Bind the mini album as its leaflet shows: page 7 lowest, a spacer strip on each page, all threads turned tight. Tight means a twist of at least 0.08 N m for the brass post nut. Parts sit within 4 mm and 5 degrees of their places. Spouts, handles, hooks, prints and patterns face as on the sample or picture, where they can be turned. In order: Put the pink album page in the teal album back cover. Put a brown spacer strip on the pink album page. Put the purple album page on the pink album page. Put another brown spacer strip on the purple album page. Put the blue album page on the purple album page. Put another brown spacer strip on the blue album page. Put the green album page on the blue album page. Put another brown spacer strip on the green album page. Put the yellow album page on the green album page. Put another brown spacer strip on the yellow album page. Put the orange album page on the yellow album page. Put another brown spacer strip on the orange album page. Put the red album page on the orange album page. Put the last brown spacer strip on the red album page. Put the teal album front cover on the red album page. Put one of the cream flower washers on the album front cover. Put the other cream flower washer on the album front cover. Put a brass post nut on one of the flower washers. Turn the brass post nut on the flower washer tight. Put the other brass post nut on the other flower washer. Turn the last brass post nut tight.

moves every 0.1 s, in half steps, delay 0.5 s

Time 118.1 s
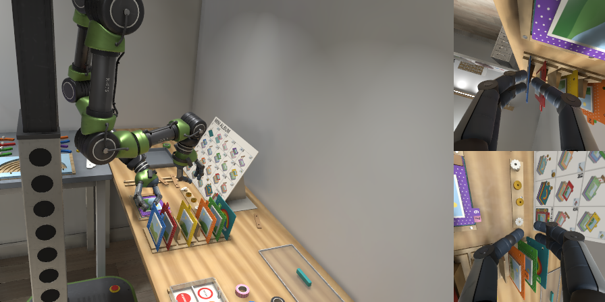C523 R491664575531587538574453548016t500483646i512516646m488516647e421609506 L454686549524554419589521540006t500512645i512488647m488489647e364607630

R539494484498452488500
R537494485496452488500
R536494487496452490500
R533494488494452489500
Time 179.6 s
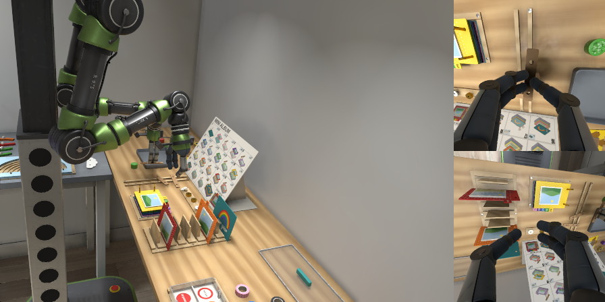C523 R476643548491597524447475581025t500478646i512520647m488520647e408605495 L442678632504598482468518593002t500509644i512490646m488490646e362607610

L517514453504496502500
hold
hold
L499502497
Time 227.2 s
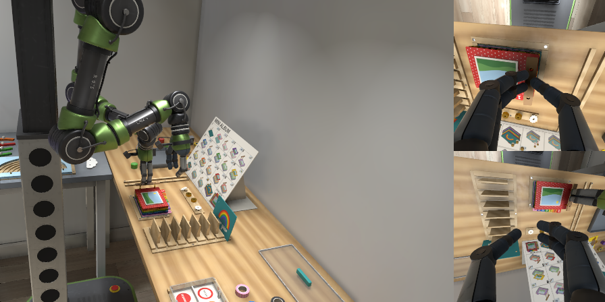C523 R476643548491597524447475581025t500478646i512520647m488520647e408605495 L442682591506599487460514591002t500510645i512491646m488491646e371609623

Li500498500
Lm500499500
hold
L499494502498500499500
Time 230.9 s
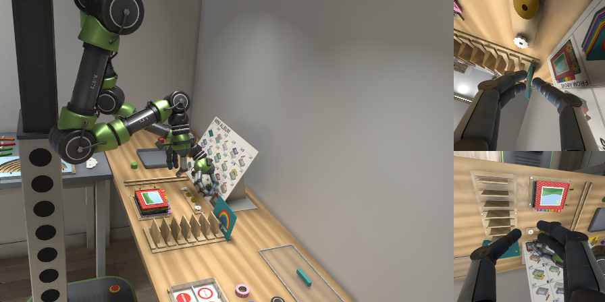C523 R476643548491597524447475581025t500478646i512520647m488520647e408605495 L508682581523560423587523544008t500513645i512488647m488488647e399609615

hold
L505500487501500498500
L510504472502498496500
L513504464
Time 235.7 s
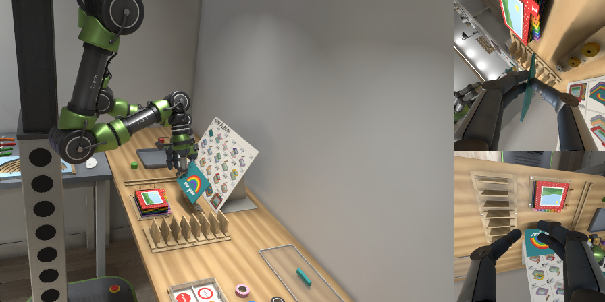C523 R476643548491597524447475581025t500478646i512520647m488520647e408605495 L480670596497546411563569534000t500508644i512493647m488492647e390610617

L428508485483498547500
L427508487483498545500
L427510487483498545500
L430512486482498542500
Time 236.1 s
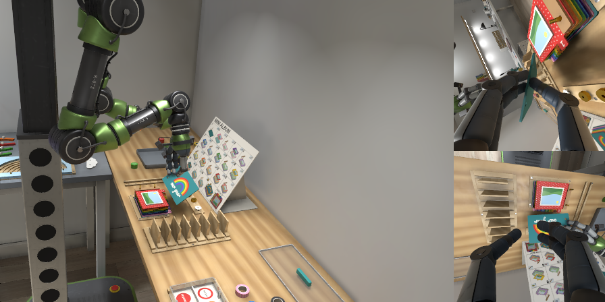C523 R476643548491597524447475581025t500478646i512520647m488520647e408605495 L468672594488535407542587527000t500508644i512492647m488493647e389610616

L436516487484498539500
L453528489488498530500
L470536494494500519500
L486530498
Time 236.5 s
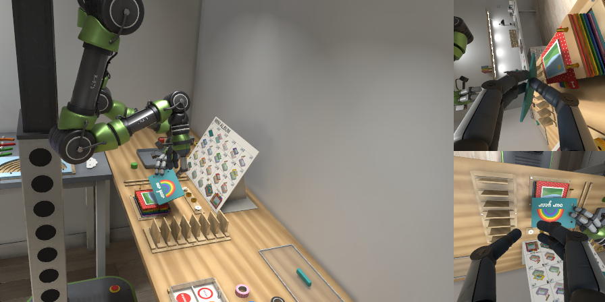C523 R476643548491597524447475581025t500478646i512520647m488520647e408605495 L455673592481521404516597518000t500508644i512492646m488493647e388610616

L494516500
hold
hold
hold
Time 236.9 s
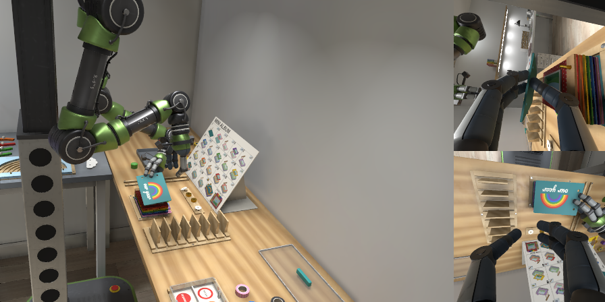C523 R476643548491597524447475581025t500478646i512520647m488520647e408605495 L446676589480508402495599509000t500508644i512492646m488493647e388610616

R507514509496496498500 L498506504494498500500
R517530522494492498500 L496512509487498499500
R531554541492484494500 L496518516481496499500
R541570552490480494500 L495518517481496499500
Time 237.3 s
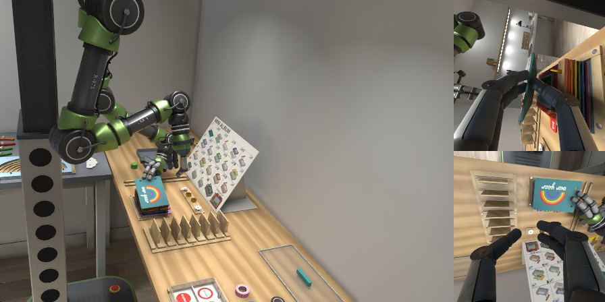C523 R476643548491597524447475581025t500478646i512520647m488521647e408605495 L445679589479507403492599509000t500508644i512492646m488493647e390610617

R546582560489478491500 L496514516
R549588564487476490500 L495512511496498498500
R549590564487476490500 L495506507508500497500
R551590565487476490500 L497502503519500495500
R551588565487476490500 L498500499526502496500
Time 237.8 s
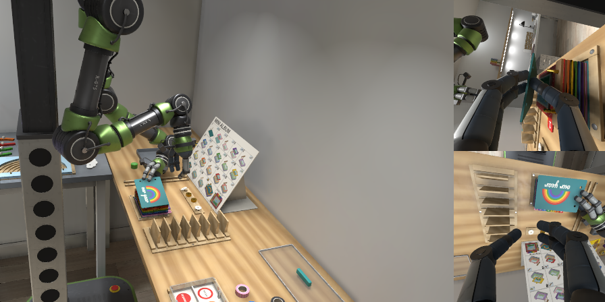C523 R478648551491597521443478579025t500478646i512520647m488520647e411606497 L444681591480502402492600503000t500508644i512492646m488493647e394610619

R549588564487476490500 L499498497528502494500
R545586558489478491500 L499498497528502496500
R538584548490482492500 L498498499526502494500
R524570532494488493500 L498498499526502496500
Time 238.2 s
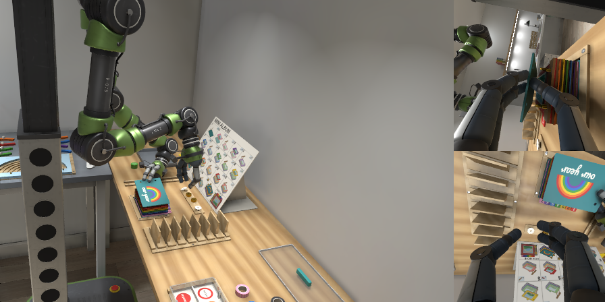C523 R487663562493599512432487572025t500478646i512520647m488521647e421609504 L444683593482497402493600499000t500508644i512492646m488493646e397609621

R511554515497492497500 L499498497528502494500
R502532505 L499498497528502494500
L499498497528502494500
L497500497523502497500
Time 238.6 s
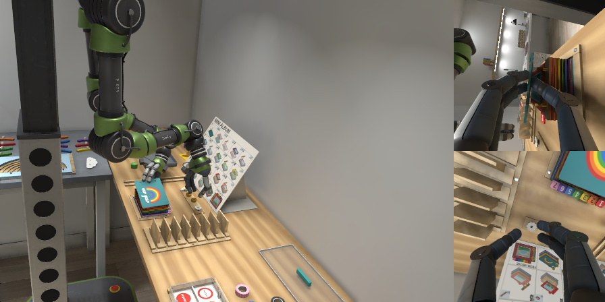C523 R496678572497600503422496563025t500478646i512520647m488521647e431610515 L444683593481514403496599515000t500508645i512493646m488493646e389610617

L499500497519500497500
L499500497512500498500
L500498500507500499500
hold
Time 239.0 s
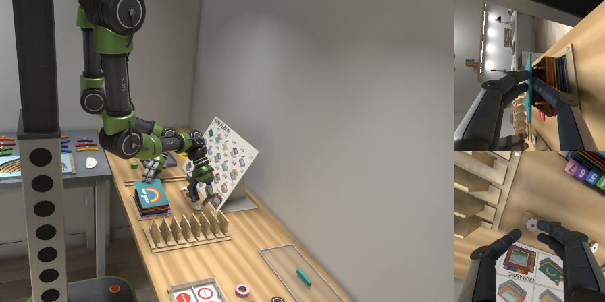C523 R499689576499600500418500558025t500478646i512520647m488521647e435610520 L444684593480532407500595532000t500509645i512493646m488493646e381610614

L498500499
hold
hold
hold
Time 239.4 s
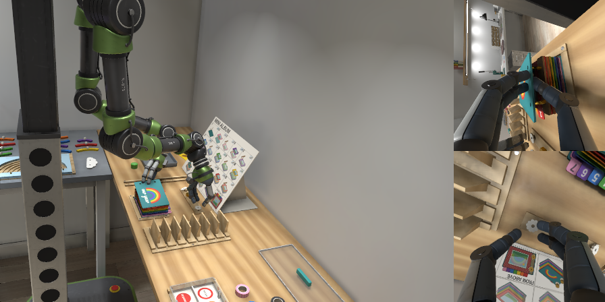C523 R499689576500600500418500558025t500478646i512520647m488521647e435610520 L444684593480541411502591541000t500509645i512493646m488493646e379610613

hold
L499500497i500506498
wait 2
R495512502 L499500497499500502500
R493522506501502498500 L498502499498500504500
R493526506 L498502499497498503500
R496522505 L498502499497498503500
R497516501 L498502499
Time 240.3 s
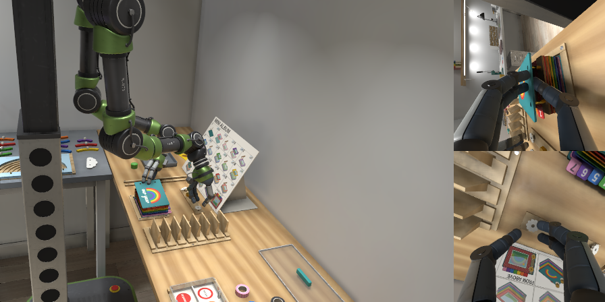C523 R499689576500600500418500558025t500478646i512520647m488521647e435610520 L444684593480542411502590543000t500509645i512493646m488493646e378610613

R496514498t500504500i500496500m500496500 L498502499497500501500
R498508499t500505500i500495500m500495500 L498504499
R498504499t500505500i500495500m500495500 L498504499496500498500
Rt500505500i500495500m500495500 L498504499
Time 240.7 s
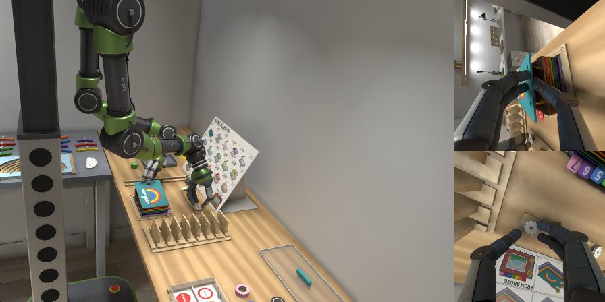C523 R499692577500600500419500558025t500478646i512520647m488521647e435610521 L444684593480541411500591542000t500509645i512493646m488493646e379610614

Rt500505500i500495500m500495500 L498504499496500498500
Rt500501500i500499500m500499500
Rt500504499i500497499m500498499
Rt500507497i500494498m500494498
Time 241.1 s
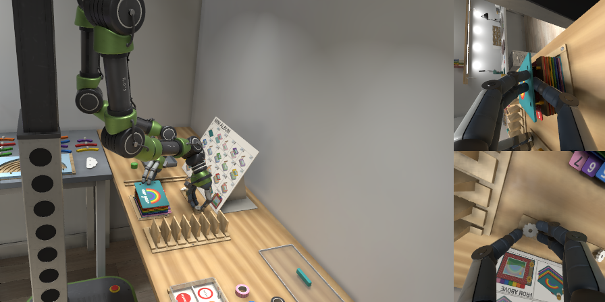C523 R498695577500600500419500559020t500481646i512518647m488518647e436610522 L444685593480539410499592540000t500509645i512493646m488493646e380610614

Rt500508497i500493498
Rt500507497m500494498
Rt500508497i500493497m500493497
R499496497i500492497 Lt500495498i500503499m500504498
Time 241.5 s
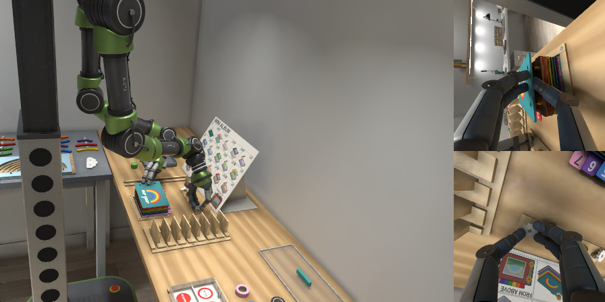C523 R498695578500600500419500559011t500486646i512514647m488514647e436610522 L444685593480537409500593538000t500509645i512493646m488493646e381610614

R497486497t500509496i500491497m500492497 Lt500499500i500501500m500501500
R499470497 Lt500502500i500498500m500499500
R498452499 Lt500503500i500497500m500497500
R498444499
